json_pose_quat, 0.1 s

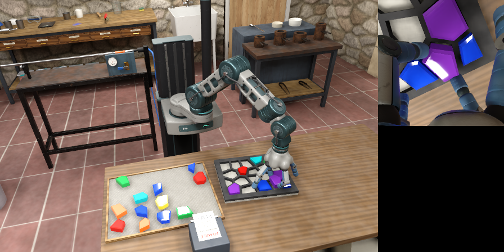R 592 285 853, 0 0 -100, 99 12 0, 50, tips 0 -35 156, 97 0 156, 0 34 157, -97 0 156. Base. Camera 1409 -202 1729, -82 14 -55, 20 98 -5
{"arm": {"position": [0.592, 0.285, 0.853], "rotation": [0.000, -0.663, -0.749, 0.001], "gripper": 0.050, "thumb": [0.000, -0.035, 0.156], "index": [0.097, 0.000, 0.156], "middle": [0.000, 0.034, 0.157], "ring": [-0.097, 0.000, 0.156]}, "base": [0.000, 0.000, 0.000]}

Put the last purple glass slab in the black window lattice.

{"arm": {"position": [0.592, 0.284, 0.852], "rotation": [0.000, -0.664, -0.747, 0.001], "gripper": 0.036, "thumb": [0.000, -0.016, 0.149], "index": [0.098, 0.000, 0.156], "middle": [0.000, 0.004, 0.143]}}
